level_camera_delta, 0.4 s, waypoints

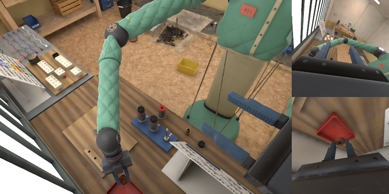R -132 784 176, 17 87 -46, 94 0 34, 30. L 112 251 153, -65 10 75, 71 -26 65, 60. Base. Camera 888, -4 79 61, 100 5 0

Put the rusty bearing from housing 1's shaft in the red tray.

R481537479499485500470 L501500499 B500500500
